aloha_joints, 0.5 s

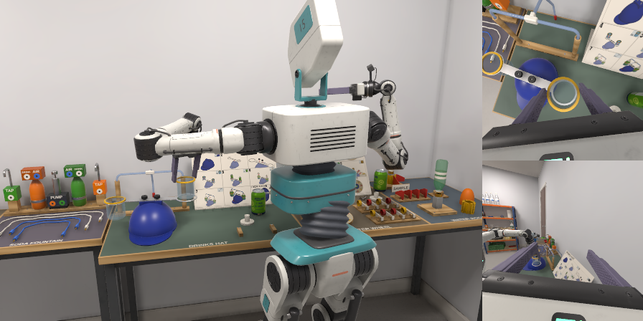R joints 27 47 41 133 -67 83 4, 350 -235 552, 58 81 -7, 81 -58 -7, 128. L joints 78 72 -74 118 -108 85 58, 470 349 217, 33 7 -94, 21 -98 0, 83. Torso joints 383. Base. Camera -1049 713 693, 89 -37 -26, -38 -92 -1
[1.360, 1.261, -1.287, 2.067, -1.880, 1.487, 1.011, 0.65, 0.478, 0.815, 0.723, 2.316, -1.172, 1.444, 0.075, 1.00, 0.383, 0.000, 0.000, 0.000]

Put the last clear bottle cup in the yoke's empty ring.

[1.267, 1.256, -1.413, 2.058, -2.024, 1.319, 1.067, 0.64, 0.477, 0.815, 0.723, 2.316, -1.172, 1.444, 0.075, 1.00, 0.384, 0.000, 0.000, 0.000]
